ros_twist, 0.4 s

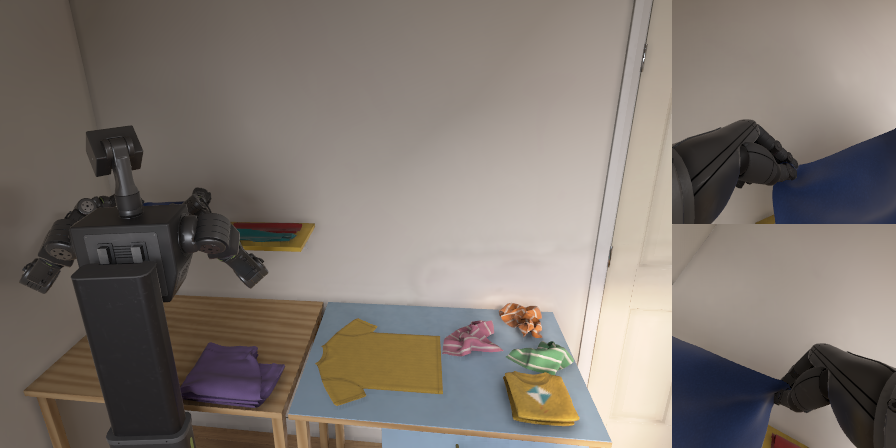R 546 -30 1340, 70 25 -67, 71 -13 69, 0, tips 9 35 105, 15 41 105, 3 40 106, -11 38 102, -24 40 92. L 592 209 1339, 40 -73 -55, -71 13 -69, 0, tips 13 -34 106, 20 -41 105, 6 -40 106, -8 -36 47, -18 -35 43. Base. Camera -1212 -596 1906, 93 2 -36, 1 -100 -5

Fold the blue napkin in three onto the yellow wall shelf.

right_twist: {linear: {x: -0.010, y: 0.001, z: -0.008}, angular: {x: 0.00, y: 0.00, z: 0.00}}
right_gripper: {position: 0.000}
right_thumb: {thumb_x: 0.000, thumb_y: 0.000, thumb_z: 0.000}
right_index: {index_x: 0.000, index_y: 0.000, index_z: 0.000}
right_middle: {middle_x: 0.000, middle_y: 0.000, middle_z: 0.000}
right_ring: {ring_x: 0.000, ring_y: 0.000, ring_z: 0.000}
right_little: {little_x: 0.000, little_y: 0.000, little_z: 0.000}
left_twist: {linear: {x: -0.013, y: 0.003, z: -0.007}, angular: {x: 0.00, y: 0.00, z: 0.00}}
left_gripper: {position: 0.000}
left_thumb: {thumb_x: 0.000, thumb_y: 0.000, thumb_z: 0.000}
left_index: {index_x: 0.000, index_y: 0.000, index_z: 0.000}
left_middle: {middle_x: 0.000, middle_y: 0.000, middle_z: 0.000}
left_ring: {ring_x: 0.000, ring_y: 0.000, ring_z: 0.000}
left_little: {little_x: 0.000, little_y: 0.000, little_z: 0.000}
cmd_vel: {linear: {x: 0.000, y: 0.000}, angular: {z: 0.000}}
